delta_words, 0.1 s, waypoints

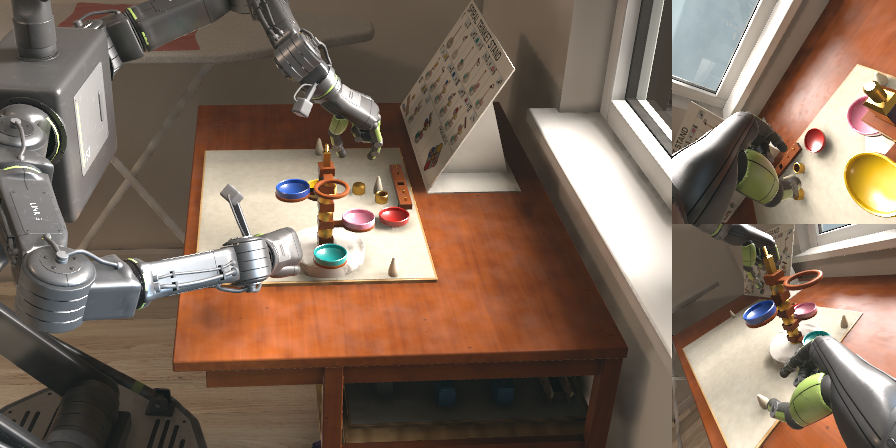R -111 900 1459, -41 59 70, 86 0 51, 19, tips 15 23 124, 15 71 125, 7 43 74, -10 40 66, -21 39 60. L 53 826 1679, 2 96 27, -100 0 9, 23, tips 15 -21 124, 15 -73 126, 6 -43 73, -10 -41 63, -21 -38 57. Base. Camera 982, 1 50 86, 100 -2 0

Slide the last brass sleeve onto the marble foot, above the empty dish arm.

R right 0 tipnear 1 tipright 1 open 1t500499500i500500500m500500499r500500500l500500500 L right 19 down 23 away 25 tipnear 3 cw 7 open 1t500500500i500500500m500500501r500500501l500500501 B500500500
